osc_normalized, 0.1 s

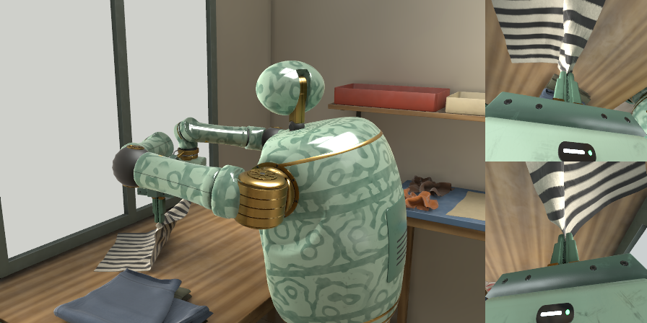R 608 -261 159, 3 0 -100, 97 22 3, 2. L 552 -18 158, 1 0 -100, -97 -22 -1, 2. Base. Camera -301 1124 685, 44 -86 -25, -89 -45 -1

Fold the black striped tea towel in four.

[-0.044, -0.002, 0.084, 0.002, -0.019, -0.039, 1.00, -0.004, 0.016, 0.085, 0.003, -0.025, -0.041, 1.00, 0.000, 0.000, 0.000]
